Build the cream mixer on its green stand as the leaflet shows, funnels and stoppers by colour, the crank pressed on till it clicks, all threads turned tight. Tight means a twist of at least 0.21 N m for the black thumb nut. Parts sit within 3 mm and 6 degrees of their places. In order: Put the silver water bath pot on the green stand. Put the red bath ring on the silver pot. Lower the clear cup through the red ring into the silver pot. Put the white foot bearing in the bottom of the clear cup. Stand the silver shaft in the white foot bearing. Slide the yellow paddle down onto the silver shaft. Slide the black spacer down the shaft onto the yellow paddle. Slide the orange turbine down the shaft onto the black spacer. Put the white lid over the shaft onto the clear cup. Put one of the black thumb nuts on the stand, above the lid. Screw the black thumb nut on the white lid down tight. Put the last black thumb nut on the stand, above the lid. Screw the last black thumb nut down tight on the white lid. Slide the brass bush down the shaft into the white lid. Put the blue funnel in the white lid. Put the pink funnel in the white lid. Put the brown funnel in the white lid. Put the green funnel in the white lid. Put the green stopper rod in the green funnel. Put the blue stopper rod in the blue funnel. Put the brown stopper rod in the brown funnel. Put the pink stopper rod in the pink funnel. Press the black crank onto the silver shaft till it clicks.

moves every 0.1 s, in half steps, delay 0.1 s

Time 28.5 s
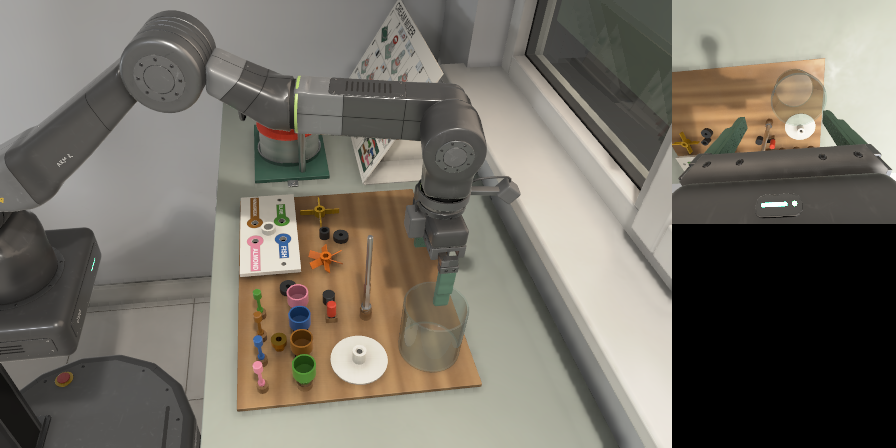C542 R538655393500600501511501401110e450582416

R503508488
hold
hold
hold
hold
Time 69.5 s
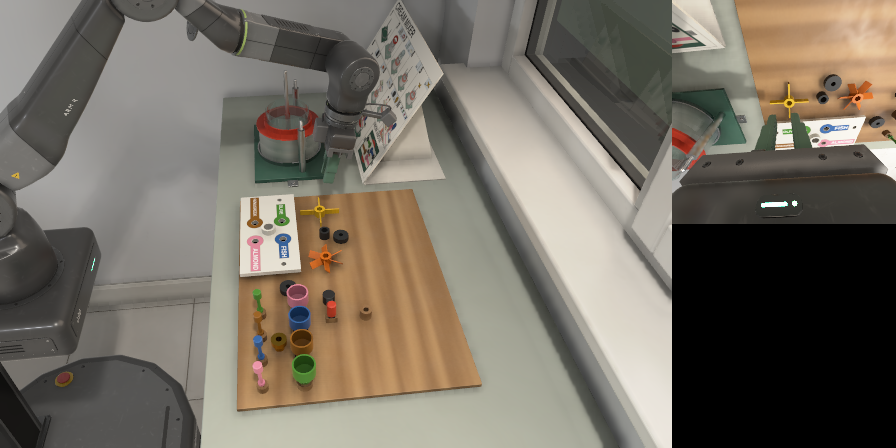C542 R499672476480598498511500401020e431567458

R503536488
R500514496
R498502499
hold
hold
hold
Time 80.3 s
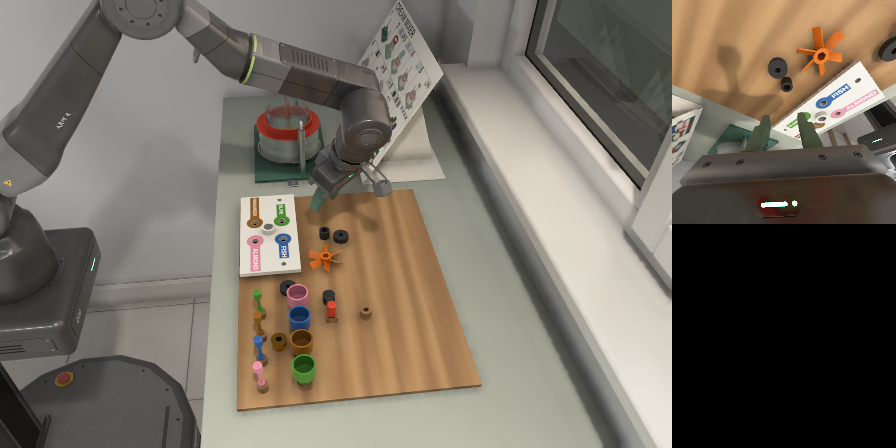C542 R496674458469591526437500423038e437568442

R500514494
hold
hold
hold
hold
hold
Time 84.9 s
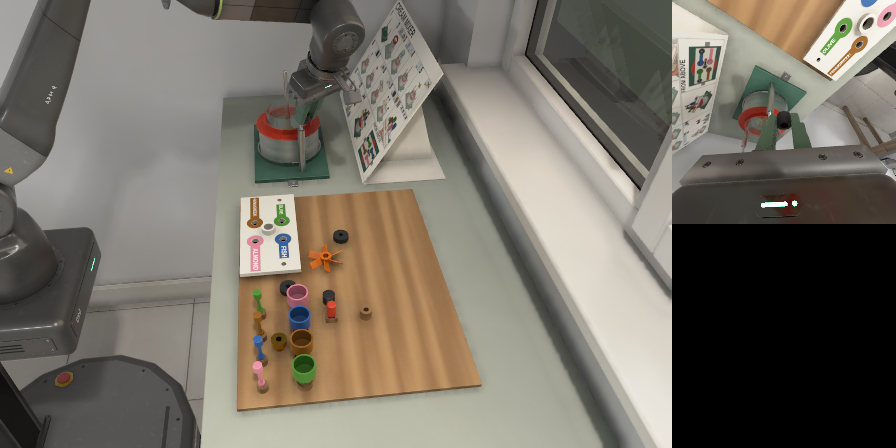C542 R487647499473591530426500433019e420557456

R476450590502510501500
R475452587502510501500
R478458580500508500500
R482464570501506498500
R487482547
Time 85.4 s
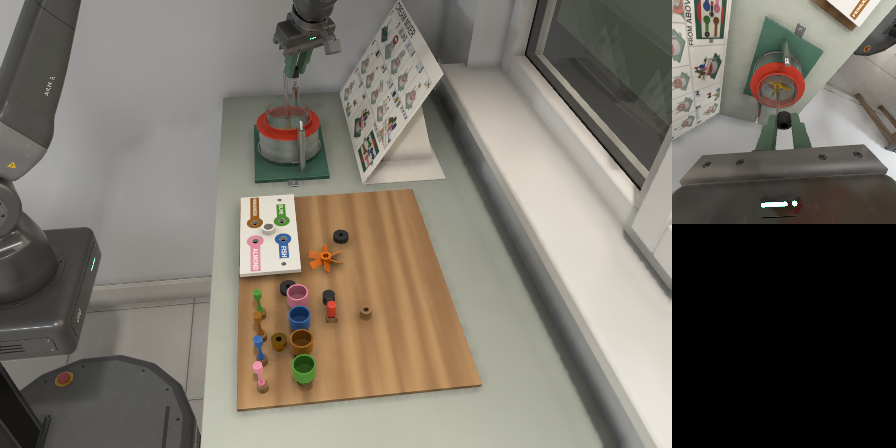C542 R481634523476592532420500440019e414556464

R493496523
R496500505
hold
hold
hold
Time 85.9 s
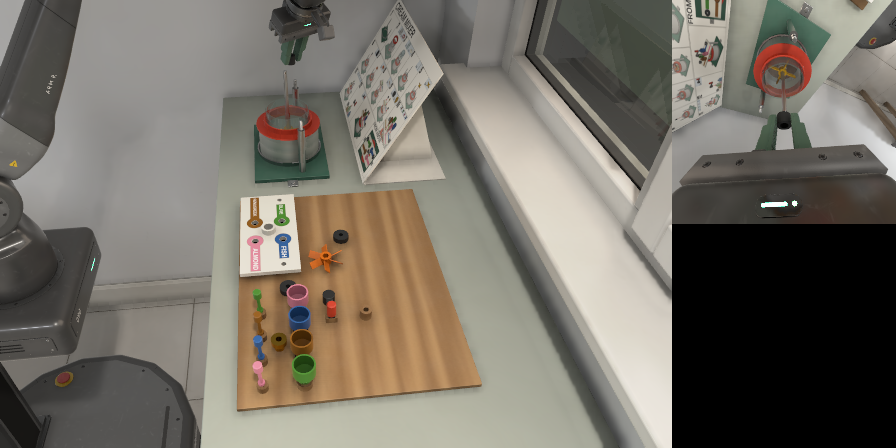C542 R479632530476592533419500441019e413557467

R498500499
hold
hold
R500498496
hold
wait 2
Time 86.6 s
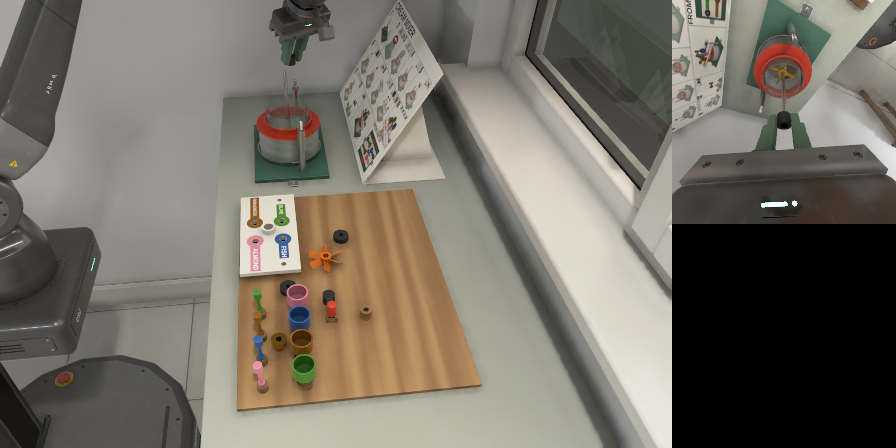C542 R479633530476592533419500441019e413557467

hold
hold
hold
hold
hold
R497496497
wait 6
R491504507
R485510515
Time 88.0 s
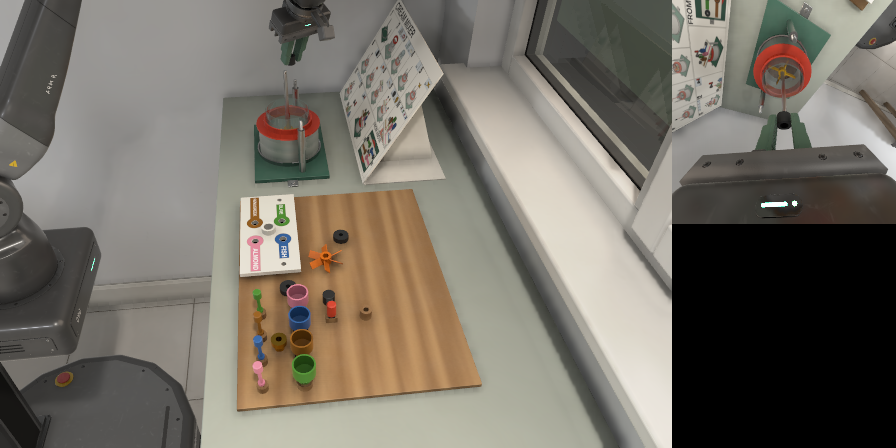C542 R479632530476592533419500441019e413557467

R480516522
R481520520
R488524513
R495524502
R499528497
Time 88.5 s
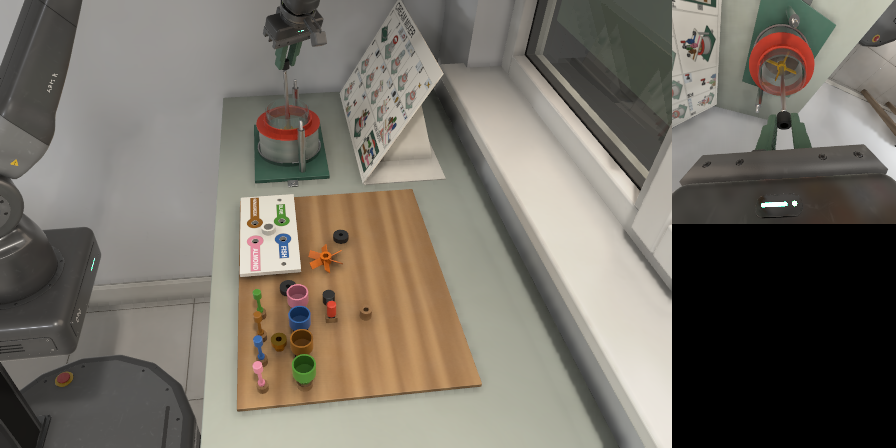C542 R475638535476592533419500441019e412557469

R499532497
R498542499
R498552499
R499564497
R499572497
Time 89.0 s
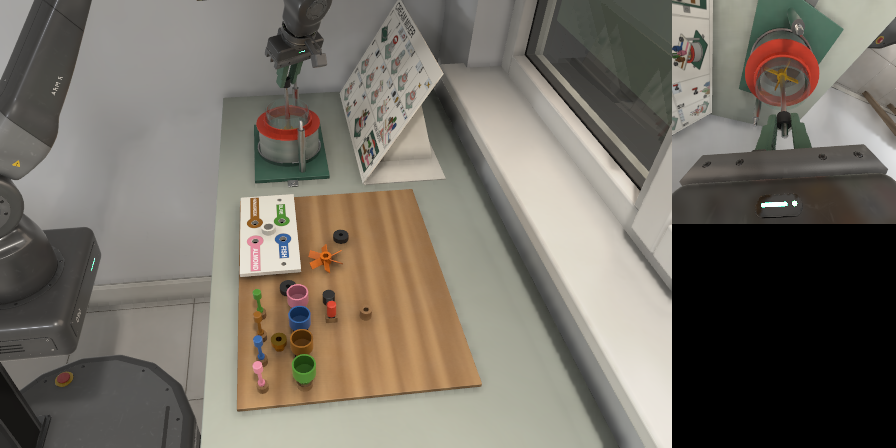C542 R476650535476591533419500441019e414560471

R499570497
R497558497
R497544497
R499532497
R499532497
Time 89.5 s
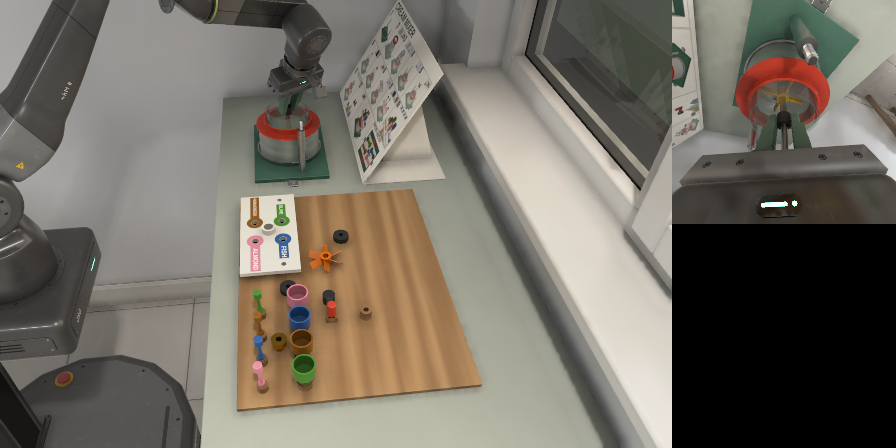C542 R475666535476592533419500441019e418565475

R498534499
R498532499
R499524497
R499510497
hold
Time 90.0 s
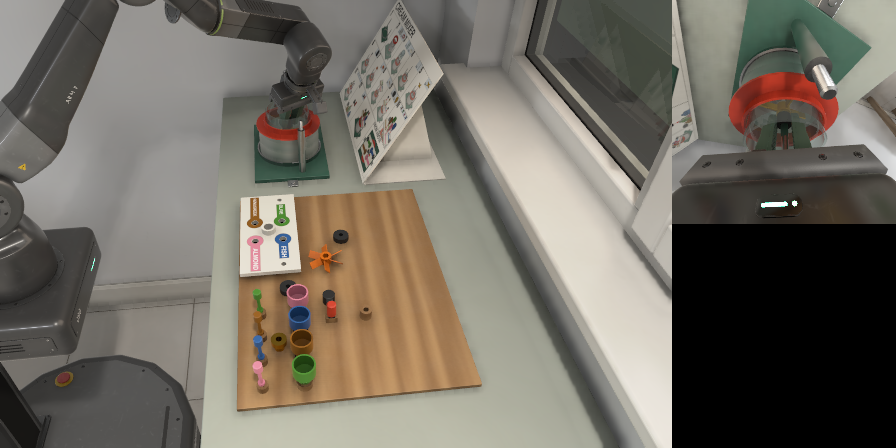C542 R476674535476591533419500441019e421569477

hold
R499498497500500500510
R499498497500500500508
hold
R498498499
hold
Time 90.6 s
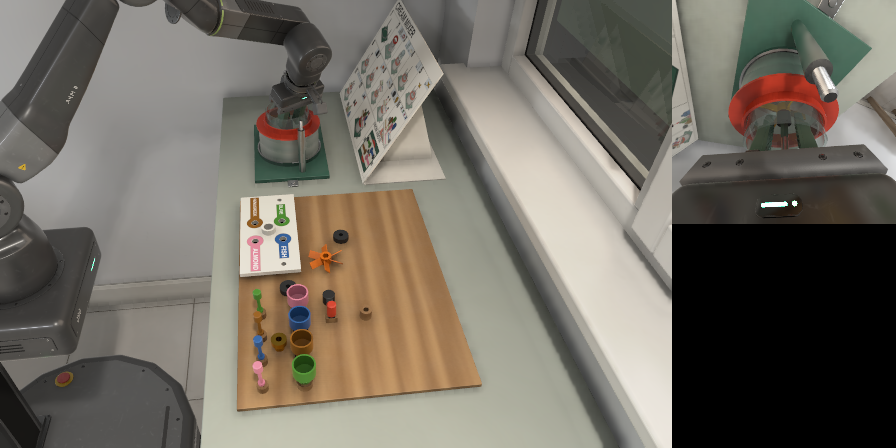C542 R476674535476592533419500441027e421569477

hold
hold
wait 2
R499472497
R499442497
R497412497
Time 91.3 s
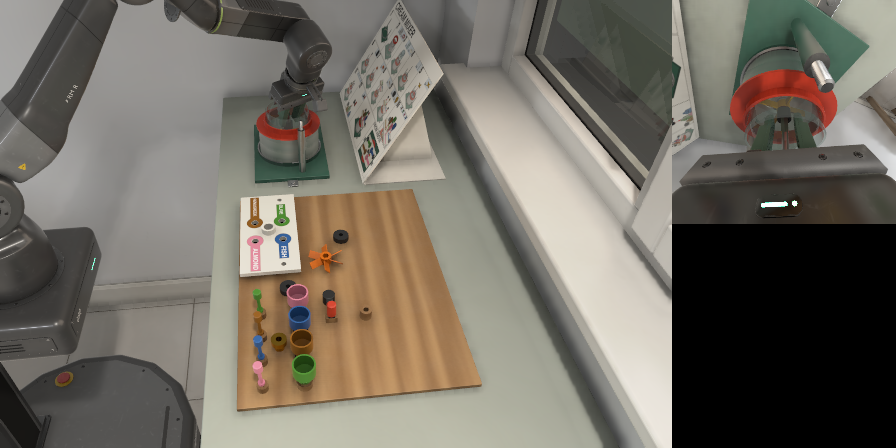C542 R476671535476592533419500441027e421568477

R496400498
R498390499
R499392497
R498404495
R500424489
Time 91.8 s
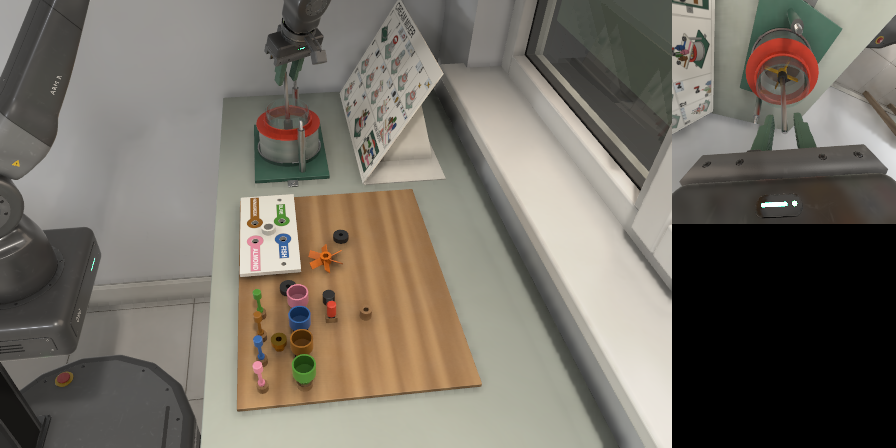C542 R475644535477592533419500441027e414559471

R506458470500496500500
R509492445496488498540
R514516419493480495540
R518526402492474493540
R520530394492470493540
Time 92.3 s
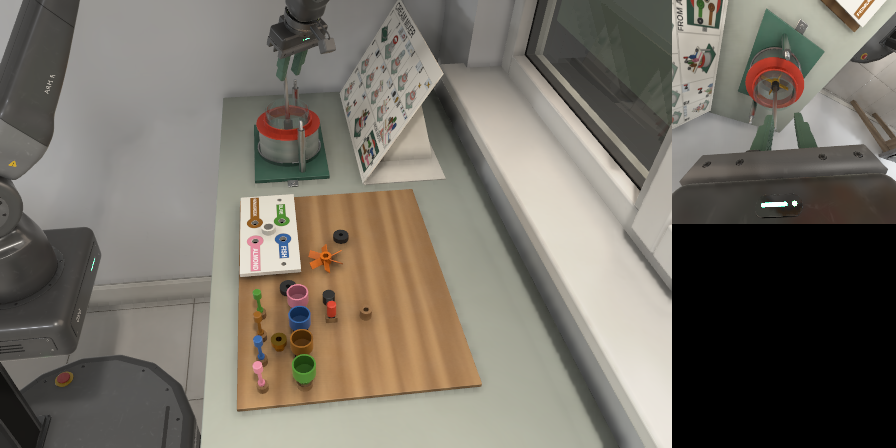C542 R478639522476593527426500433040e413556466

R520530394491466490535
R518528397489466489500
R518526402492466488500
R519524406492466488500
R519524406493464486500
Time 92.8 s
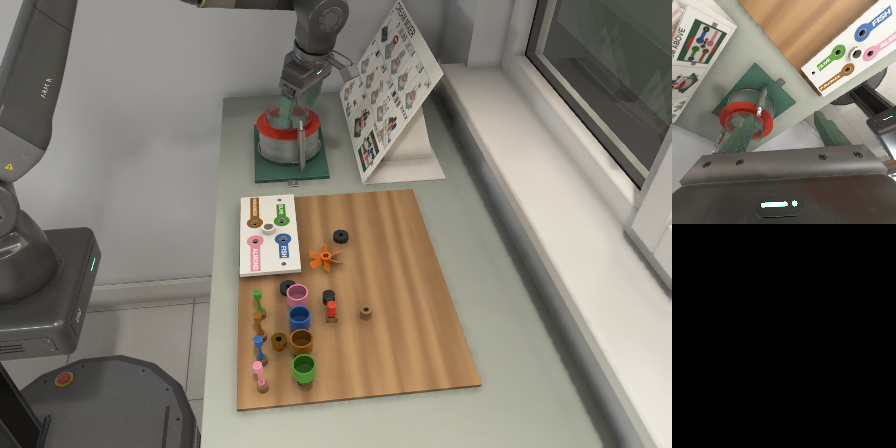C542 R484647494478597513450501413085e416554458

R521526407493464486500
R521528407495466487500
R521530407496466488500
R520532404497466486500
R520536402497466486500
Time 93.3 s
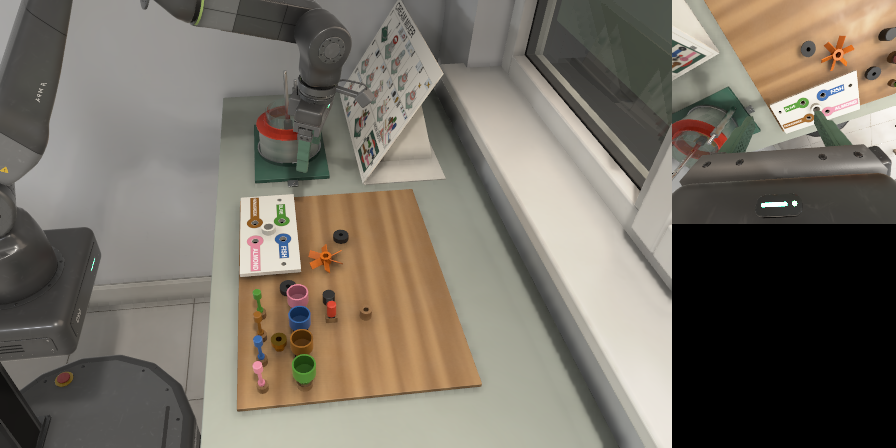C542 R490655470488599503481501402085e417553451

R522542403497468486500
R521550405499472487500
R518556412500476489500
R516564424499482493500
R513568441498488495500
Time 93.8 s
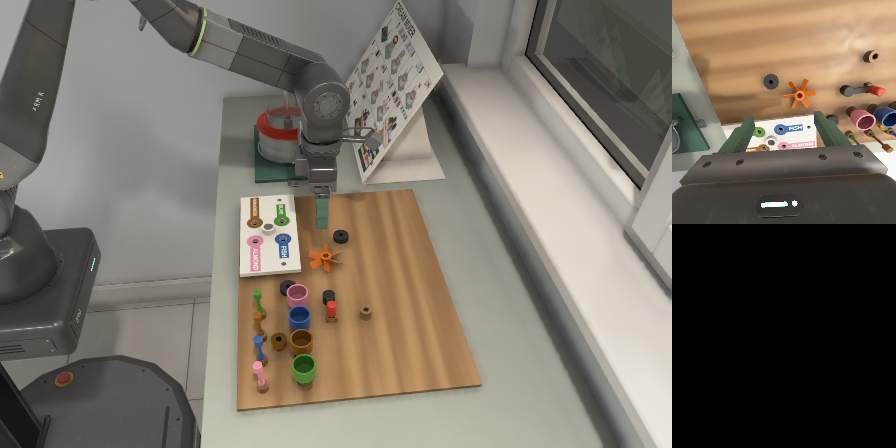C542 R496670443499600500509501400085e424555441

R508554464500494496500
R502536486
R497516497
hold
hold
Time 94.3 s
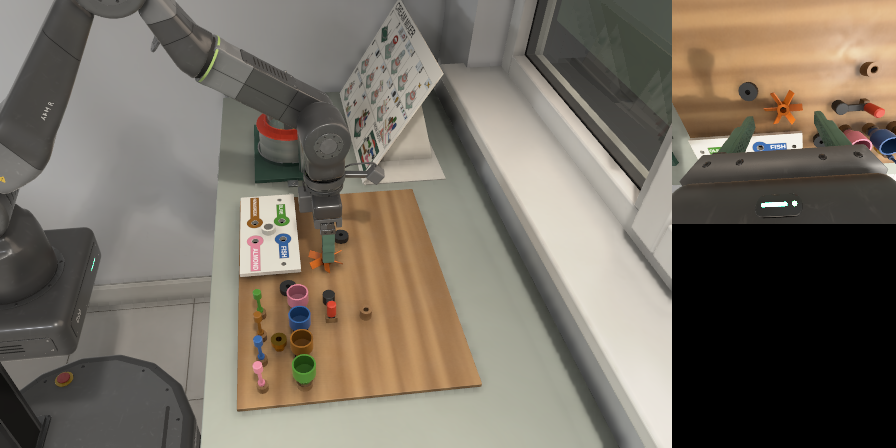C542 R498679438500600500511500401085e428558439

hold
hold
hold
R500498500
R499498502
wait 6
R498512499
R498528499
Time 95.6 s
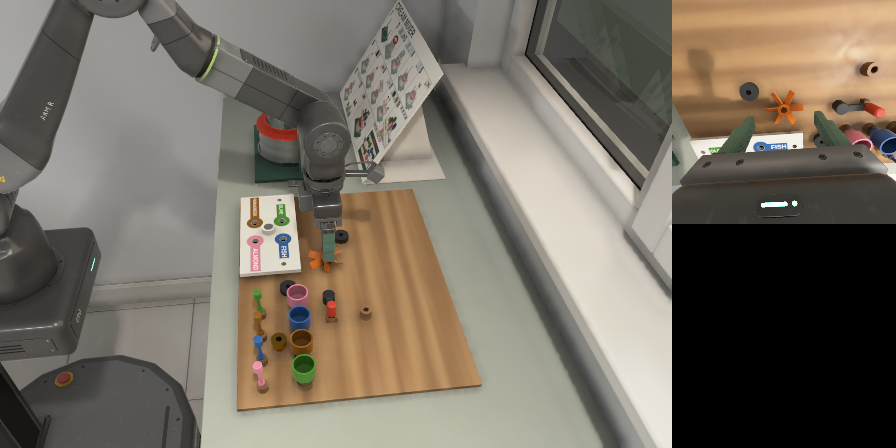C542 R498679439500600500511500401085e428558440

R498540499
R498544499
R498538499
R498526499
R498512499
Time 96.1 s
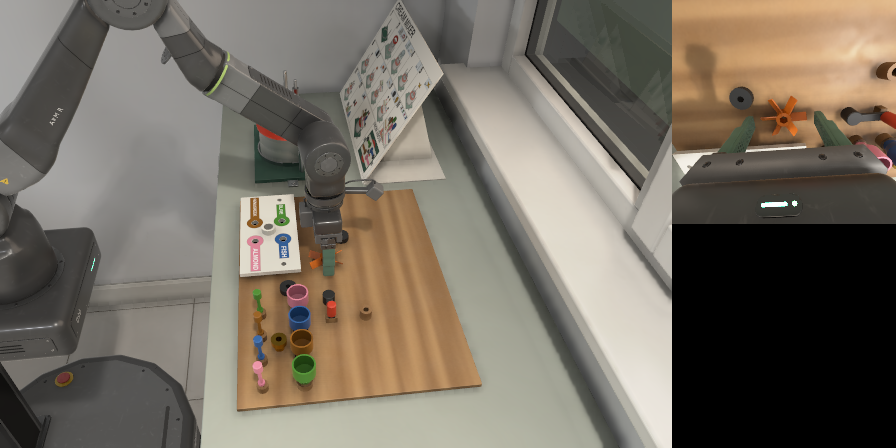C542 R498689439500600500511500401085e433563441

hold
hold
R497500501500500500497
hold
R498498499
hold
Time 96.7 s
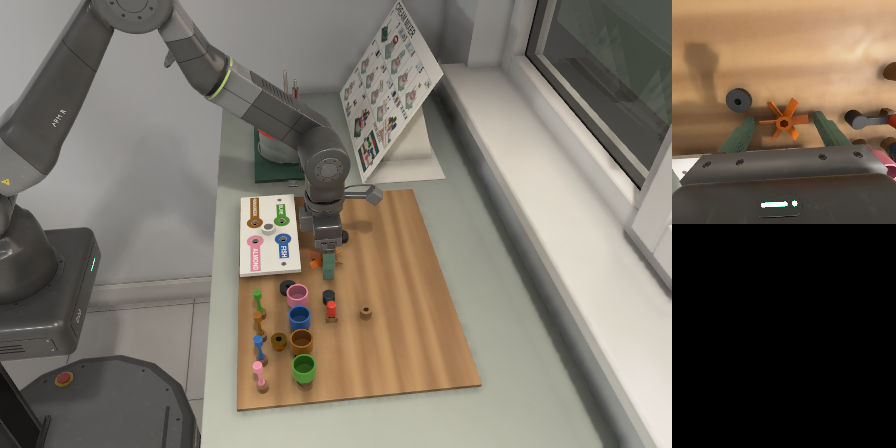C542 R498691439500600500511500401085e434564441

R498498499
R498500499500500500497
hold
R498498499500500500497
hold
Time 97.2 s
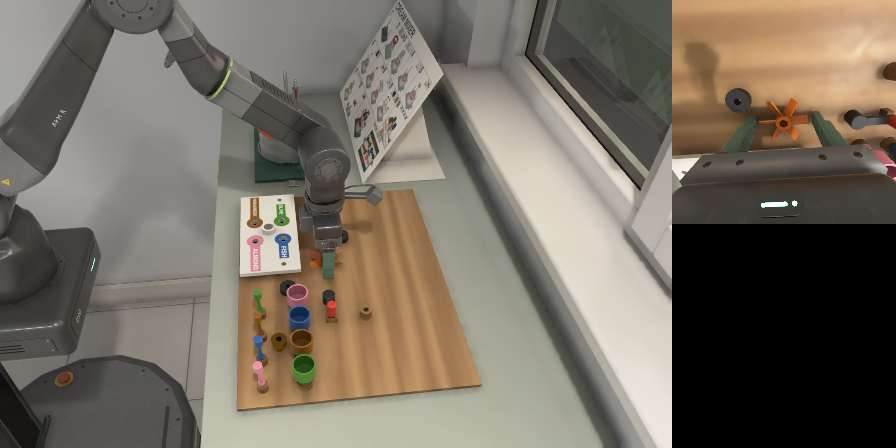C542 R498691439500600500511500401076e434564441

R498498499500500500497
hold
R498498499500500500497
hold
R498498499500500500497
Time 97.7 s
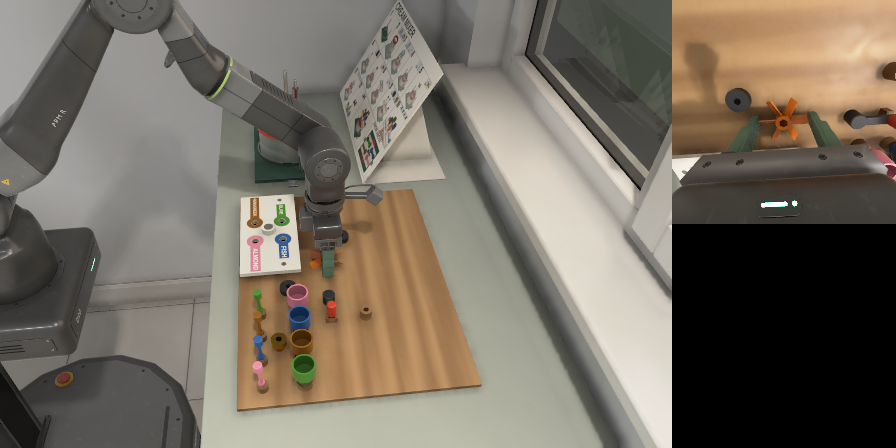C542 R498691439500600500511500401070e434564441

hold
R500500500500500500497
hold
R497500501500500500497
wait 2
R498490499500500500497
R497476501
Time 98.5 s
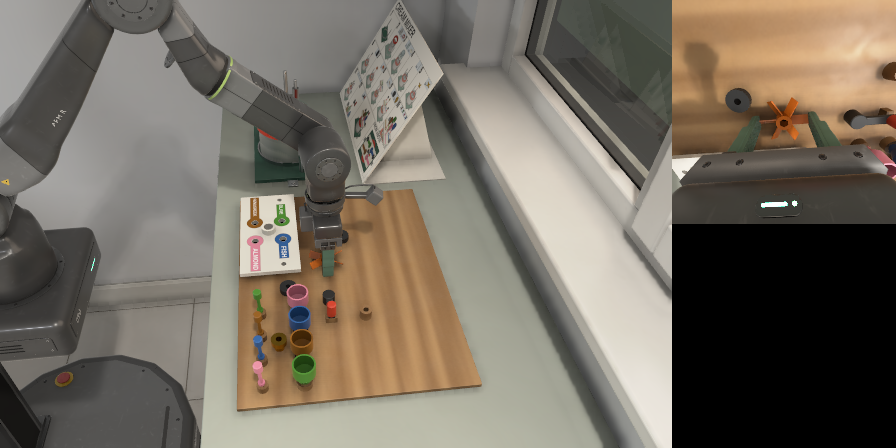C542 R498691439500600500511500401068e434564441

R498452510
R495432524
R491422548
R488422571
R486428583
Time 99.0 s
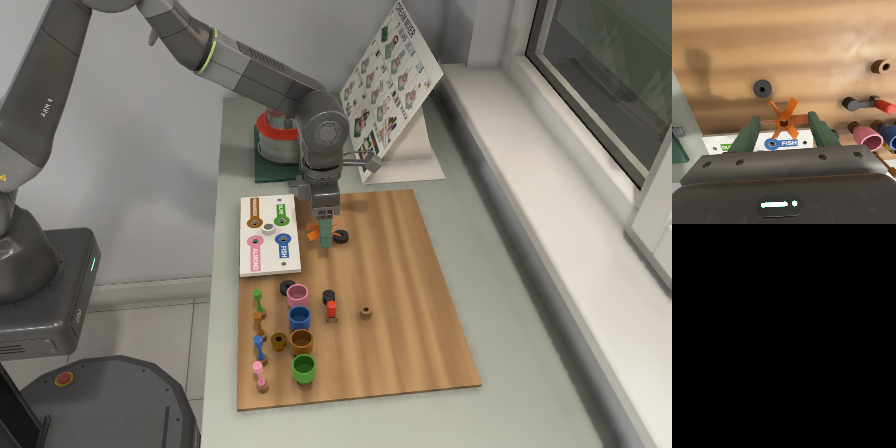C542 R496675446500600500511500401068e427558442

R483436588
R484442593
R485444595
R484446597
R482450596
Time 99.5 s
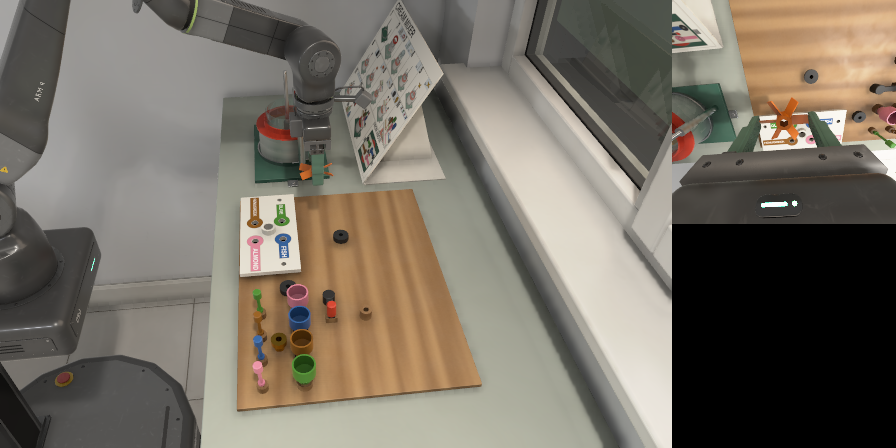C542 R492658474500600500511500401068e415552453

R482452596
R483454599
R483454599
R483456599
R483456599
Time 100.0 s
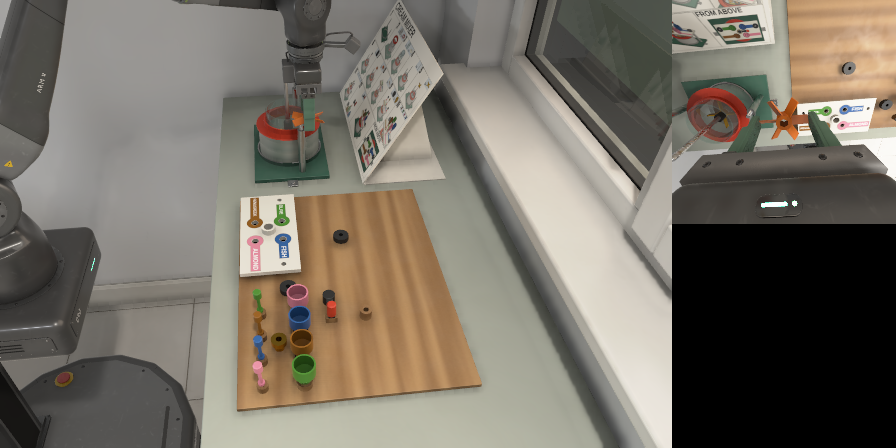C542 R488647498500600500511500401068e411552461

R483458599
R483458599
R483458599
R484462593
R485468580
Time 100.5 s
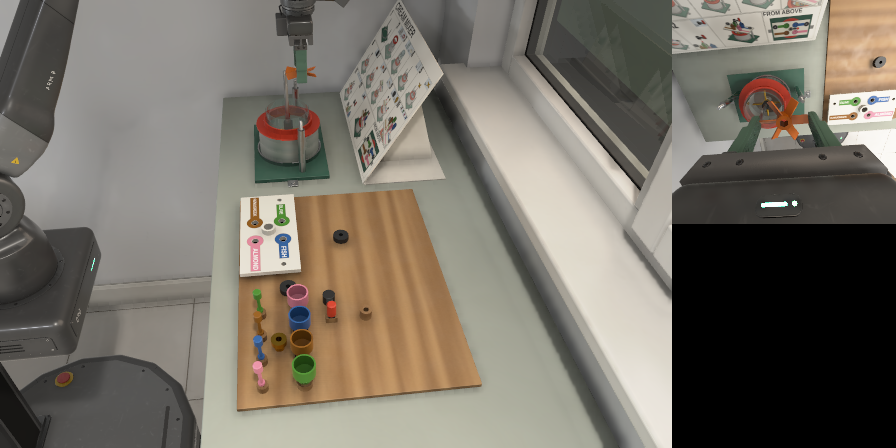C542 R484636525500600500511500401068e409557473

R489484554
R492498529
R498502510
hold
hold
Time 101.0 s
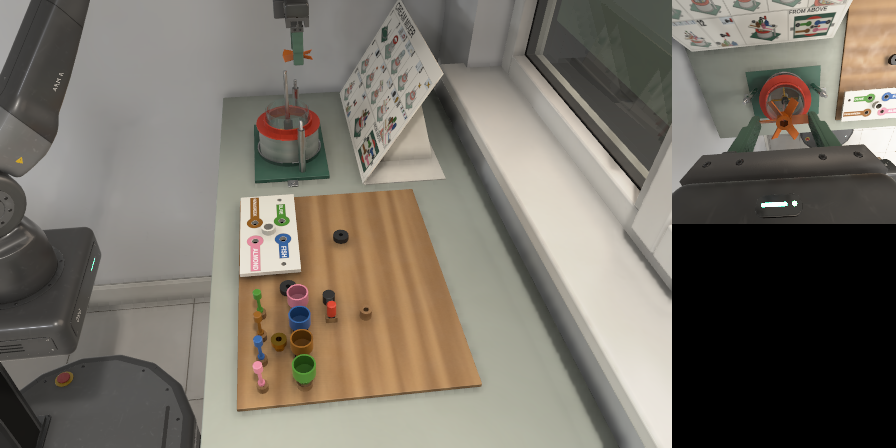C542 R483633536500600500511500401068e409562480

hold
hold
hold
R497498497
hold
R497498497
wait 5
R487502495
R476506495
R466510493
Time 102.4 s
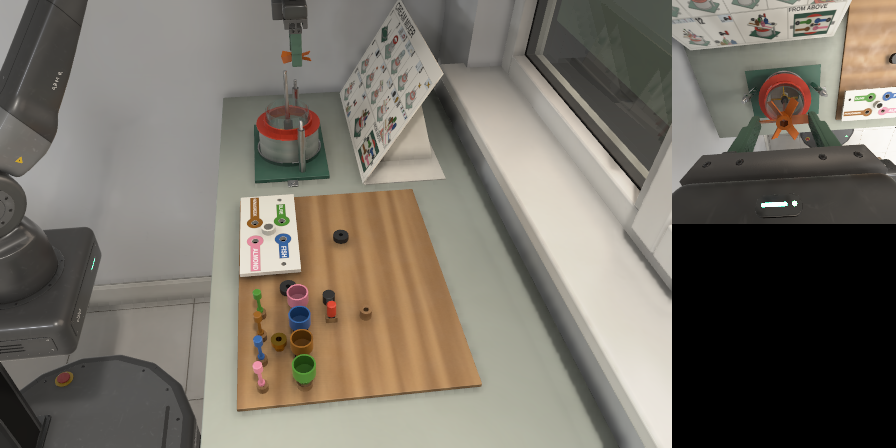C542 R481634535500600500511500401068e409561479

R464516494
R474520494
R489522495
R499524497
R498526499
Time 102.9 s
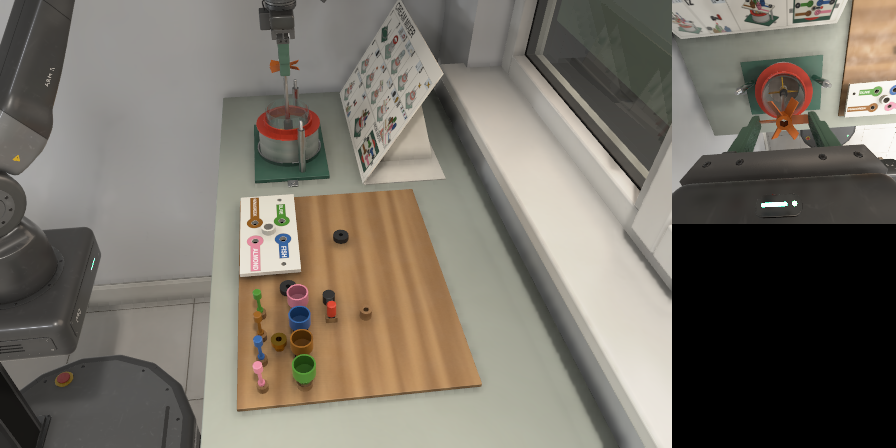C542 R475639535500600500511500401068e405558478

R498530499
R499538497
R499552497
R499562497
R499560497
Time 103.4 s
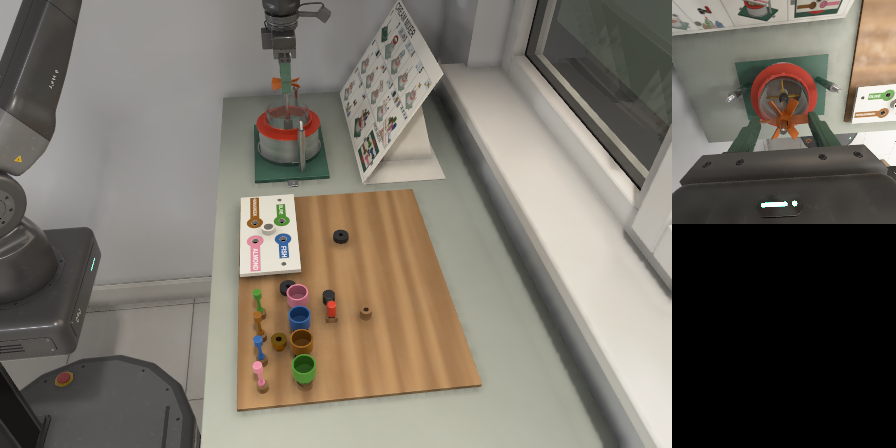C542 R475651535500600500511500401068e407560480

R499546497
R497532497
R496520498
R498508499
hold
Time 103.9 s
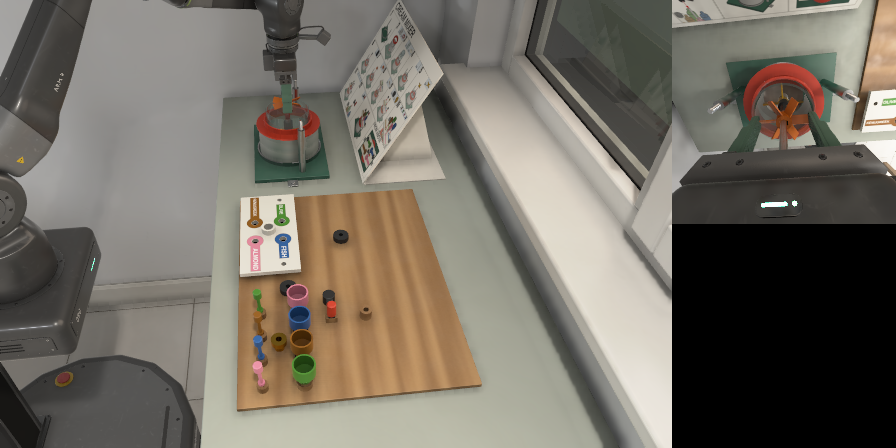C542 R475661535500600500511500401068e409564482

hold
hold
R497498497500500500510
hold
hold
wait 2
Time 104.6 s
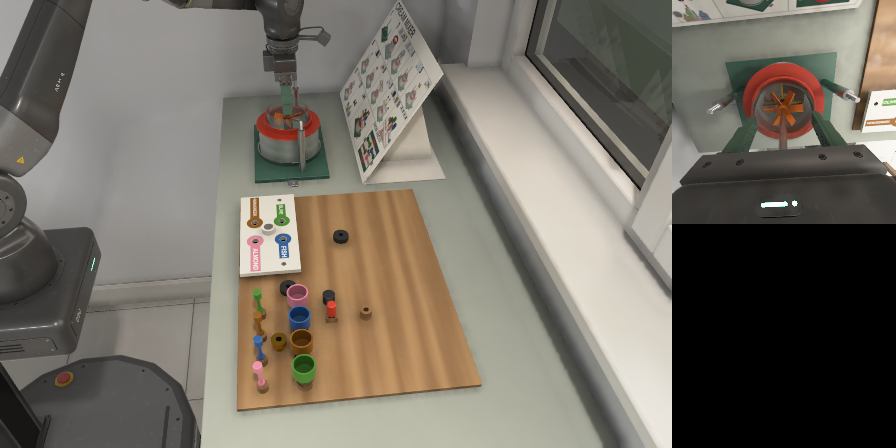C542 R475661535500600500511500401078e409564483

hold
hold
hold
R499476497
R499452497
R499422493
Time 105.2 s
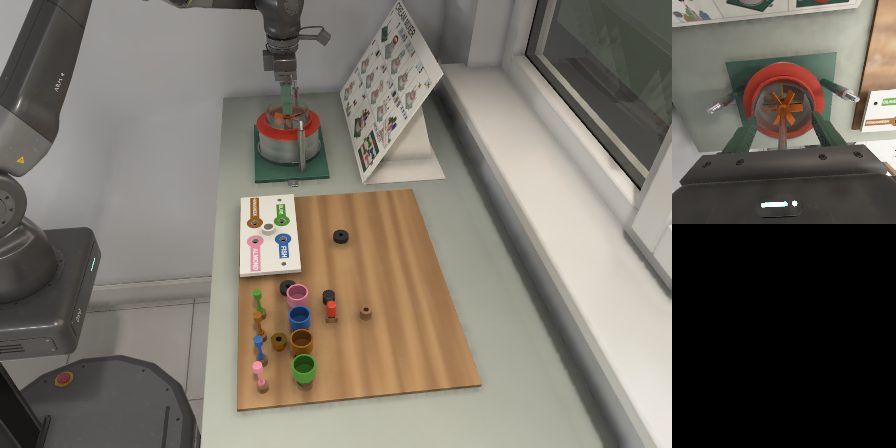C542 R475660535500600500511500401078e409563482

R496404483
R495400464
R494416439500500500468
R492446415
R488474396
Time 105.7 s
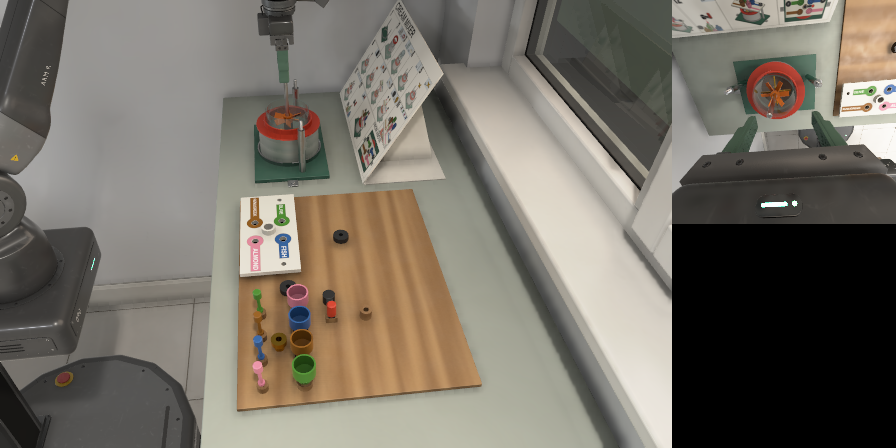C542 R475637528500600500511500401078e403554473

R490500388
R490516388
R491530390
R490538392
R489546394
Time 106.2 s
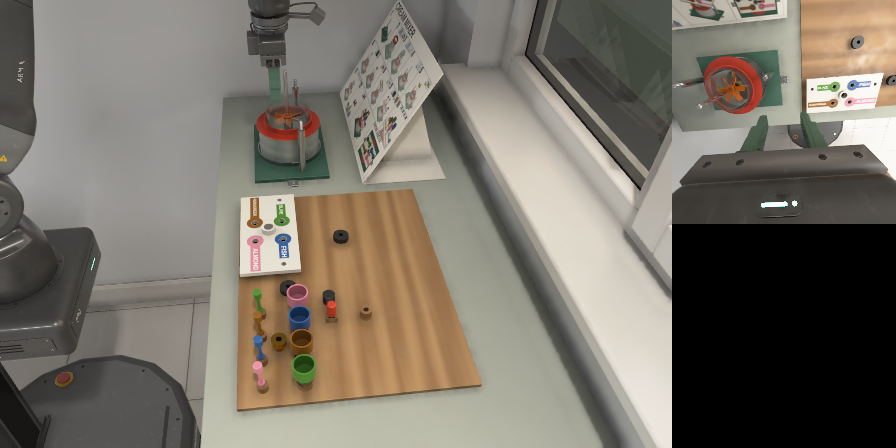C542 R473638499500600500511500401046e398544457

R490550399
R490556403
R491562406
R491570410
R492576419
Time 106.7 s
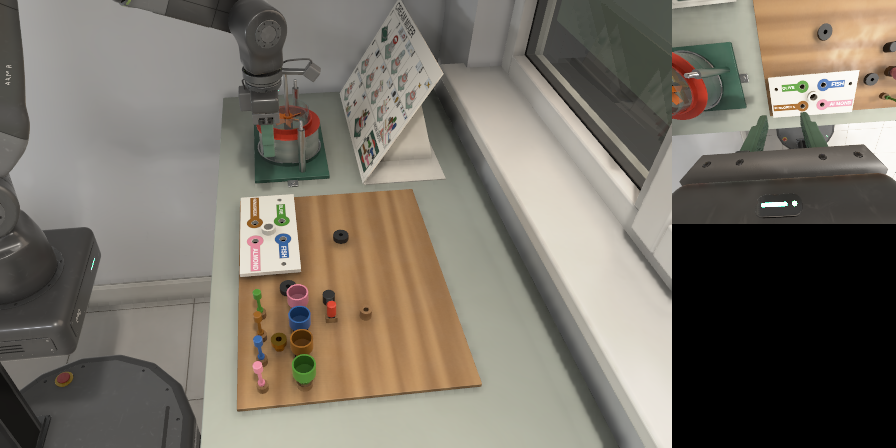C542 R470653472500600500511500401046e398542448

R494580431
R494580446
R497564466
R498542484
R498518495
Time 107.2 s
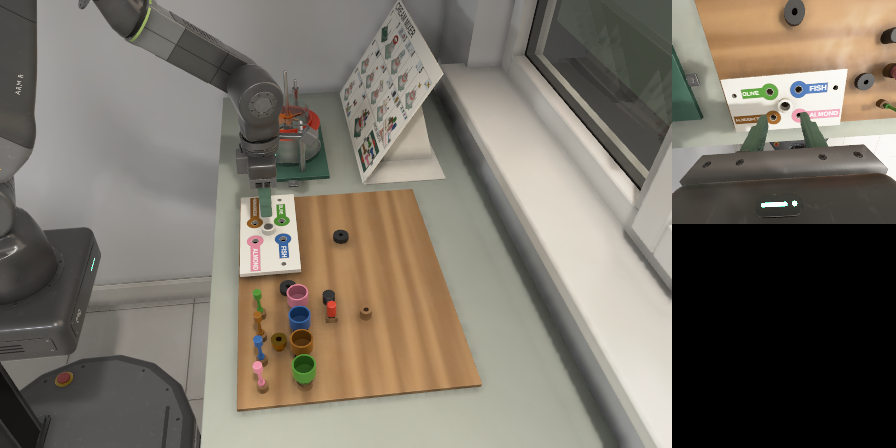C542 R469673456500600500511500401046e408546446

hold
hold
hold
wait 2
R497500501
hold
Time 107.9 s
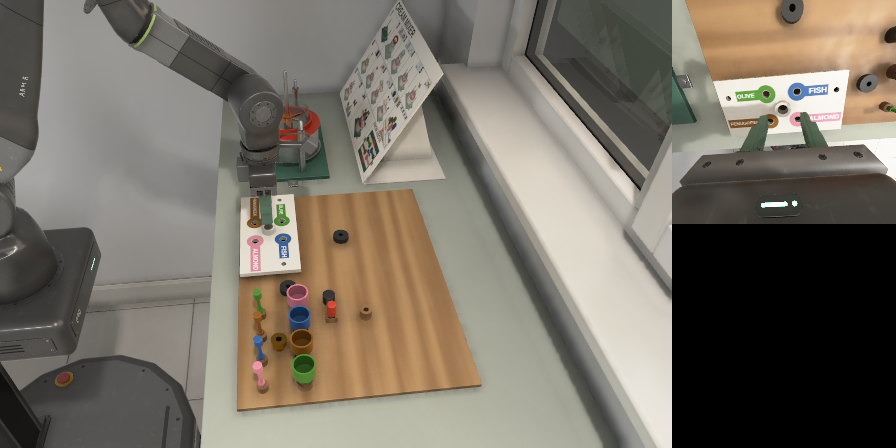C542 R469676455500600500511500401046e410547447

R497498501
hold
hold
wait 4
R498512499
R500524500
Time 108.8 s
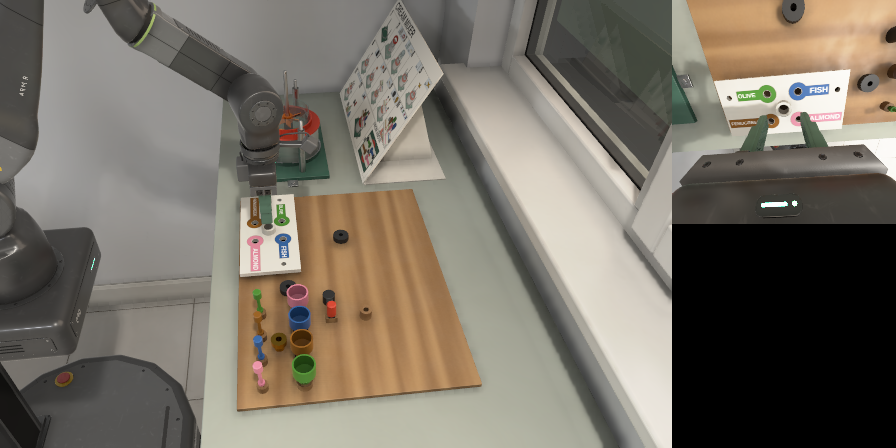C542 R469676456500600500511500401046e409547447

R500536500
R498542499
R498538499
R498526499
R496512498
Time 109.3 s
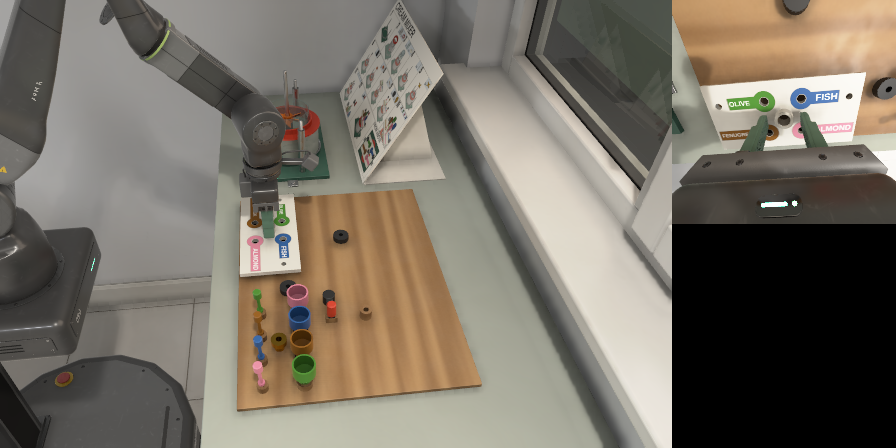C542 R470686456500600500511500401046e416551449

hold
R498498499
R500498500501502498460
R498498499501502498460
R499498497500500500460
hold
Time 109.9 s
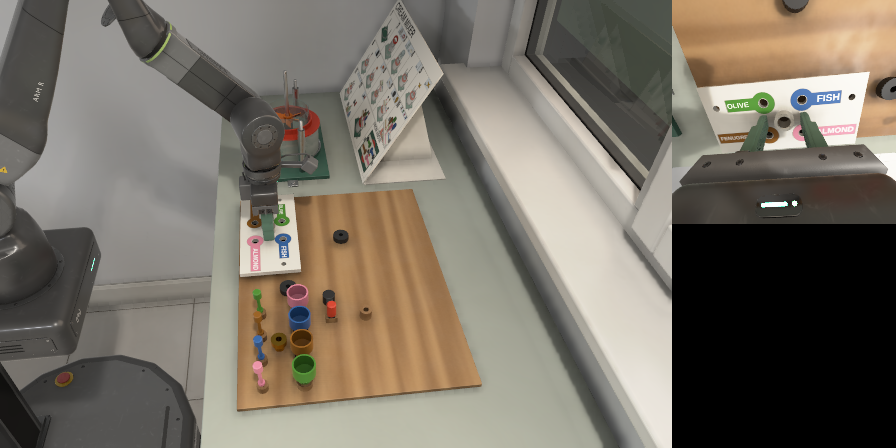C542 R469687456500600500510500401046e416552450

R498500499500500500473
hold
hold
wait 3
R498490499
R498476499
